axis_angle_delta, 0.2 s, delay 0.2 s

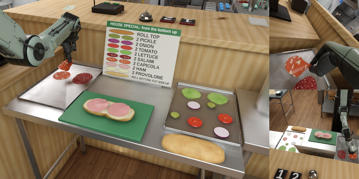R 715 321 104, 1 0 -100, 61 79 0, 0, tips 19 36 149, 25 54 148, 8 54 75, -13 52 67. Base. Camera -44 -516 609, 73 40 -54, 50 -86 4

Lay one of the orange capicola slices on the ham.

position: -0.2 -0.8 0.0; rotation: -0.44 0.89 0.13 0.3; thumb: 0.1 1.3 -0.3; index: 0.1 -0.8 -0.3; middle: 0.0 -0.1 0.0; ring: 0.0 -0.1 0.0
